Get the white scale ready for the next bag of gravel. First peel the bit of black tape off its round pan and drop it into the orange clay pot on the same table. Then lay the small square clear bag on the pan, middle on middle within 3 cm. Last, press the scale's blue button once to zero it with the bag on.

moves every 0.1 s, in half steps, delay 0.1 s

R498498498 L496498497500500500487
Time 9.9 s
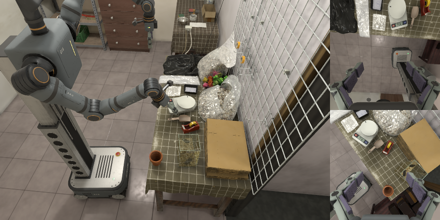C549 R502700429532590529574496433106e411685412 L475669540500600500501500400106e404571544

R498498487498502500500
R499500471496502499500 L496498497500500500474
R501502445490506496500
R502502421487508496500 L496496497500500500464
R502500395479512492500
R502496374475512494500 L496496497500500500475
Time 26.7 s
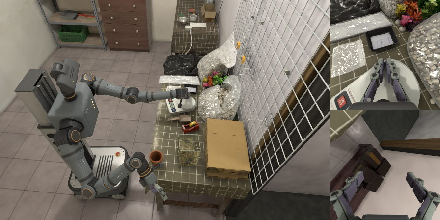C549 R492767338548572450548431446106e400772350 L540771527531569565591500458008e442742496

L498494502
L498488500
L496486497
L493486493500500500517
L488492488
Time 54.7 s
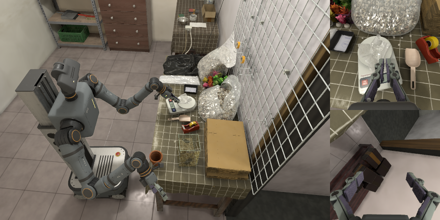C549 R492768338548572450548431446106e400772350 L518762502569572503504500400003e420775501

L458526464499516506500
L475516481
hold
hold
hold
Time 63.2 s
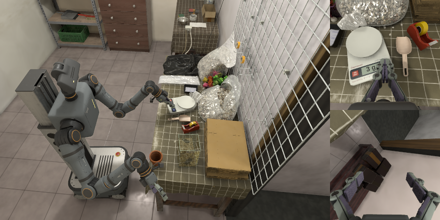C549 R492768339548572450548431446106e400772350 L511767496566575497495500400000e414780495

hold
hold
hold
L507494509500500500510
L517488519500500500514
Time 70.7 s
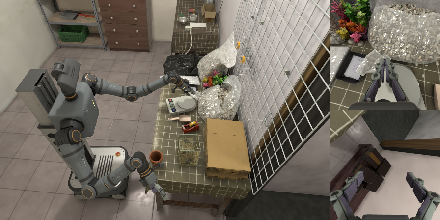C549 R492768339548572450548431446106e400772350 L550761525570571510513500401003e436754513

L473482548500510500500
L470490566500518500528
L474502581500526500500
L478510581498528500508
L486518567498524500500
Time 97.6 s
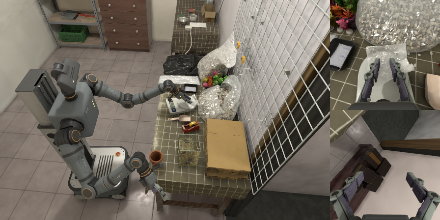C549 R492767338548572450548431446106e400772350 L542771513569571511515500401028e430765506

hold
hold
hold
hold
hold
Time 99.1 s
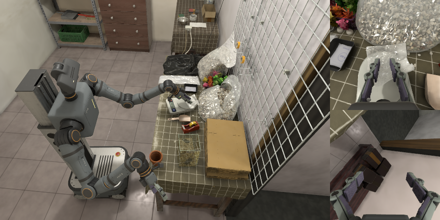C549 R492768338548572450548431446106e400772350 L542770513569571511515500401028e430765506

hold
hold
L498498502500500500500
hold
hold
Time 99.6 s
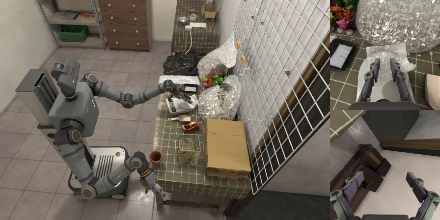C549 R492768339548572450548431446106e400772350 L543770513570571511515500401028e430765506

hold
L498500502500500500509
L498504500500500502500
L498508500
L498510500
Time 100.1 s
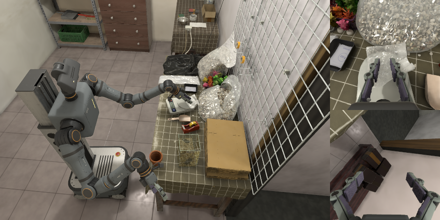C549 R492767339548572450548431446106e400772350 L543770514569571511515500401030e430765506

L498508502500500502500
L498508502
L498508502500500502509
hold
hold
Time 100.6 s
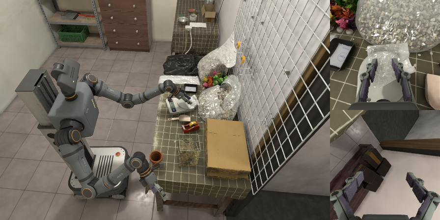C549 R492768339548572450548431446106e400772350 L542771513569571511515500401044e430765506

L498506502
L498506502500500502508
hold
hold
L498504502
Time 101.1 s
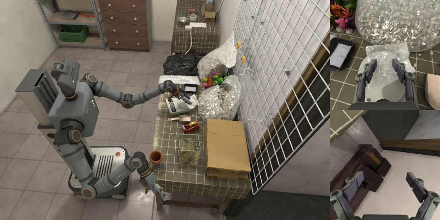C549 R492768339548572450548431446106e400772350 L542771513569571511515500401053e429765506

L498504502500498502507
L498506502
hold
hold
L498504502500500500506
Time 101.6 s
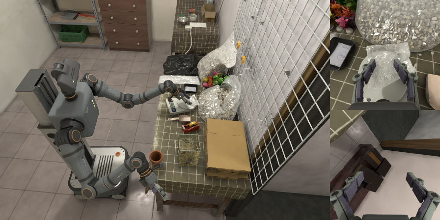C549 R492768339548572450548431446106e400772350 L542771513569572511516501401060e430765505

L500506502
L500506502500500500507
hold
L498504502
hold
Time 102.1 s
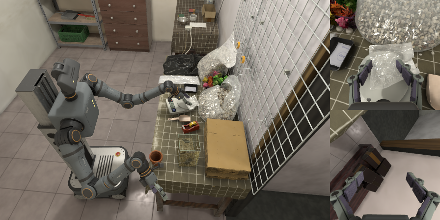C549 R492768339548572450548431446106e400772350 L542772513569572511516501401074e429765505

hold
hold
hold
hold
hold
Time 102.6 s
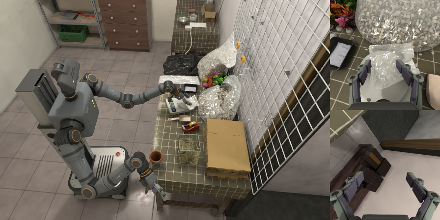C549 R492768338548572450548431446106e400772350 L542772513569572511516501401074e429765505

hold
hold
hold
hold
hold
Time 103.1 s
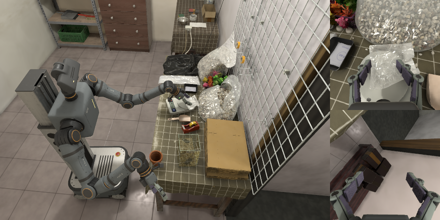C549 R492768339548572450548431446106e400772350 L542772513569572511516501401074e429765505

hold
hold
hold
hold
hold
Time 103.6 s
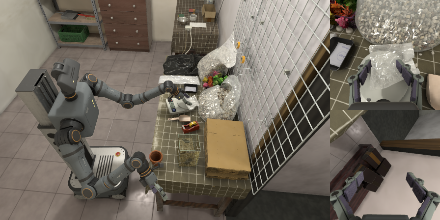C549 R492768339548572450548431446106e400772350 L542772513569572511516501401074e429765505

hold
hold
hold
hold
hold
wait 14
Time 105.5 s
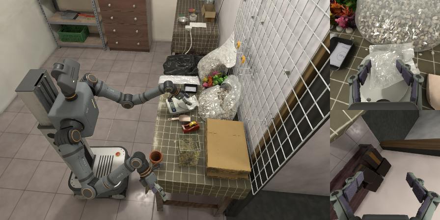C549 R492768339548572450548431446106e400772350 L542772513569572511516501401074e429765505

hold
hold
hold
hold
hold
hold
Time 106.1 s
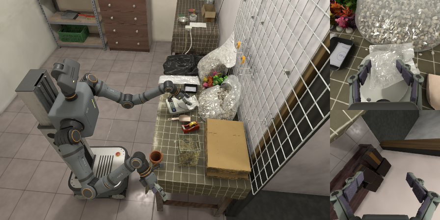C549 R492768339548572450548431446106e400772350 L542772513569572511516501401074e429765505

hold
hold
hold
hold
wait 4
L496502501
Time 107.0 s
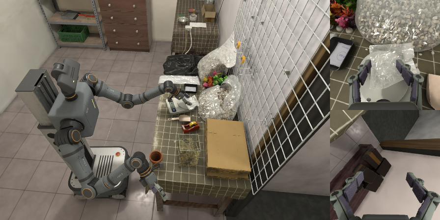C549 R492768339548572450548431446106e400772350 L542772513569572512516501401074e429765505

L491502505
L486502508
L480502511
L478502512
L473502514
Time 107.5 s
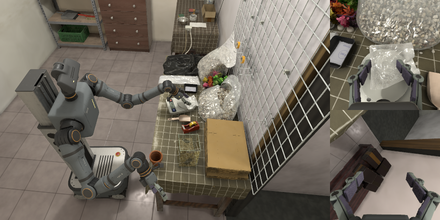C549 R492768339548572450548431446106e400772350 L540772514569572511516501401074e428767506

L473502514
L475502516500500502500
L480502513
L484502511
L489496506
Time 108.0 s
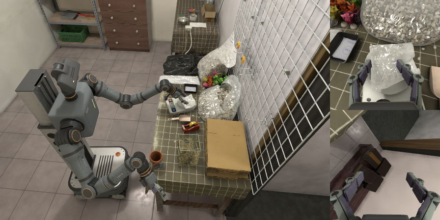C549 R492768339548572450548431446106e400772350 L536772517569572511516500401074e425770508

L493490505
L493474503
L491458503
L480442501
L469436501
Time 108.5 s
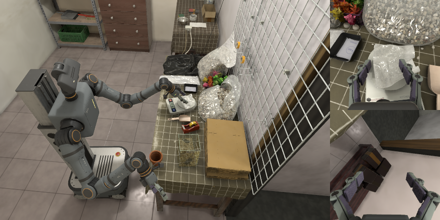C549 R492768339548572450548431446106e400772350 L534768517568572511516500401075e426770509

L461442501
L461454501
L471472501
L484486501
hold
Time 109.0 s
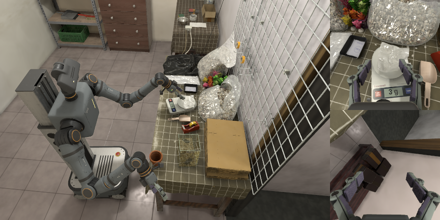C549 R492768339548572450548431446106e400772350 L528758517569572511516500401075e426769510

hold
L498498500
hold
hold
hold
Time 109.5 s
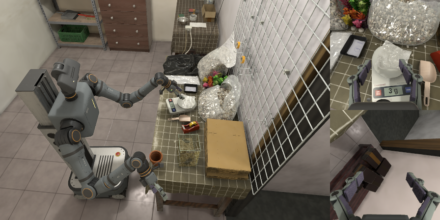C549 R492768339548572450548431446106e400772350 L527758517568572511516500401075e426769510

hold
hold
L498498502
hold
hold
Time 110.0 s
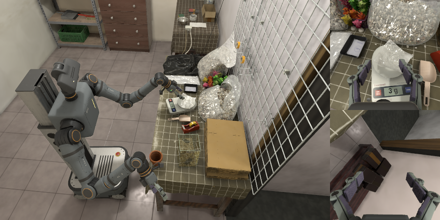C549 R492768339548572450548431446106e400772350 L527758517568572511516500401075e426769510

L500498498500496500495
L503496494500490498483
L506494487500480498500
L509494483500470498469
L512492478500462498500
L514490476501458496475
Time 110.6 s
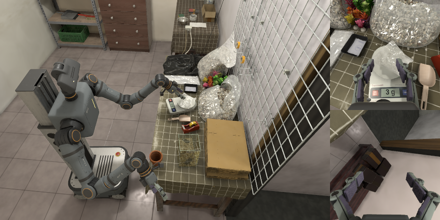C549 R492768339548572450548431446106e400772350 L529758516567572517525500403054e427768505

L515490474501456496500
L515490474501456496480
L513490474501458496500
L510490475503462496490
L507492481502470498500
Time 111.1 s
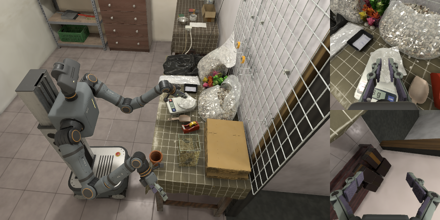C549 R492768339548572450548431446106e400772350 L532756510560570537553500415018e431763491

L504494489500478498500
L501496496
hold
hold
hold
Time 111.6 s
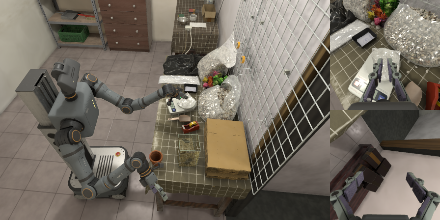C549 R492768339548572450548431446106e400772350 L533756508555569547565500424013e433758486

hold
hold
L499500504
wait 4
L493510493500500500513
L490524486
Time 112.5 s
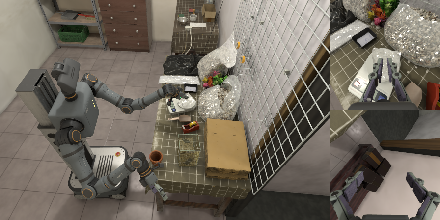C549 R492768338548572450548431446106e400772350 L533756508555569547565500424013e433758487

L486544477
L486556477
L489562482
L492558488
L494544497
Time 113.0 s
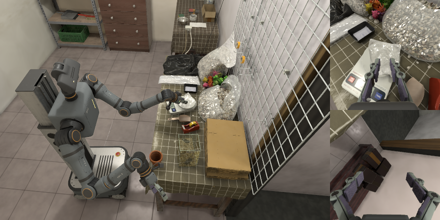C549 R492768338548572450548431446106e400772350 L531764504555569547565500424026e428763483

L496530499
hold
L498506502
hold
hold
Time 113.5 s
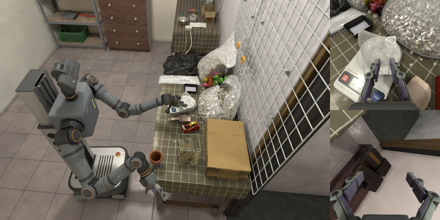C549 R492768339548572450548431446106e400772350 L531770503555569547565500424026e426765483

L497502506500500502509
L497504508500500502518
L496504513
L495504515500500500526
L495504519
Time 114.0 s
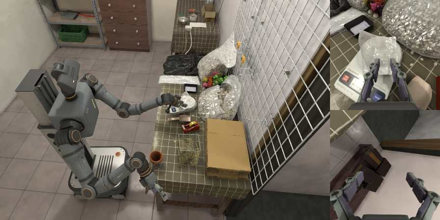C549 R492768338548572450548431446106e400772350 L531771504555569547565500424033e426765483

L497502520500500500514
L497500520
L497500518
L495500515
L496500511
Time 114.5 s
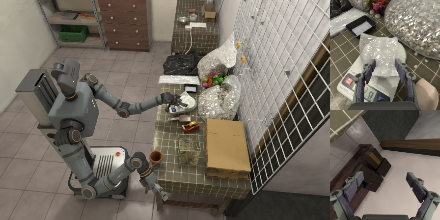C549 R492768339548572450548431446106e400772350 L530771507555569547565500424057e426767485

L496500510
hold
hold
hold
hold
